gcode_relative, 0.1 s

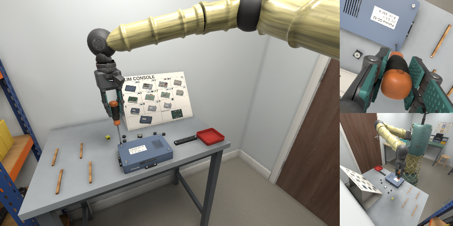R 839 -178 219, -1 -2 -100, 32 95 -2, 31. Base. Camera 329 110 472, 57 -70 -44, -77 -63 1

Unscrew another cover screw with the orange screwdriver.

G91 G1 X-0.3 Y0.7 Z0.0 A0.0 B0.4 C11.0 S21.6
